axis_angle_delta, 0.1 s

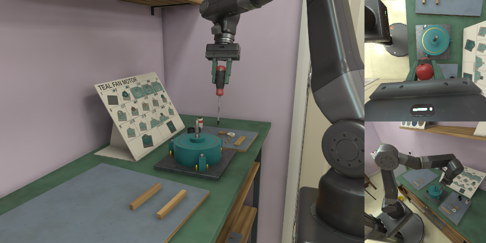R 446 -273 269, -1 32 -95, 100 3 0, 33. Base. Camera 187 648 403, 39 -88 -28, -92 -40 -3

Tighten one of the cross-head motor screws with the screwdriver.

position: 0.2 1.3 -0.7; rotation: -0.28 -0.07 0.96 22.7; gripper: 2.3
base: 0.0 0.0 0.0
